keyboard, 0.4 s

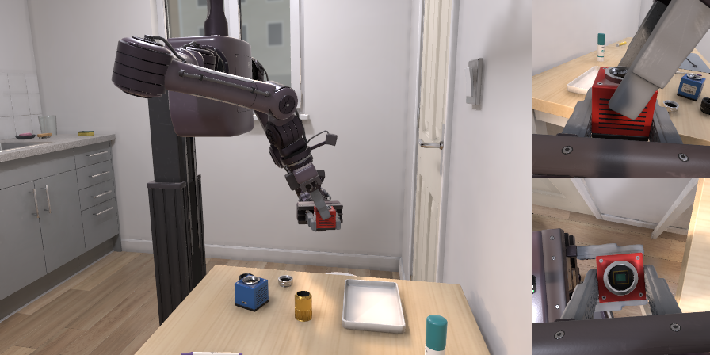R 124 276 943, 42 91 1, 2 0 -100, 45. L 128 305 928, 3 0 -100, -100 0 -3, 45. Camera 1187, -1 20 98, 100 3 0

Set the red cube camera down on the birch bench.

R> x10 L> z29
